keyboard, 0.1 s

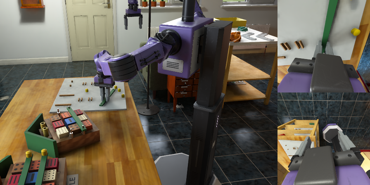R -36 318 1753, 0 100 0, 94 0 35, 94. L -171 573 1161, 0 100 0, 97 0 -24, 15. Base. Camera 596, 0 42 91, 100 0 0

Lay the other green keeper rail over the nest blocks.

L> r5 w1 x15
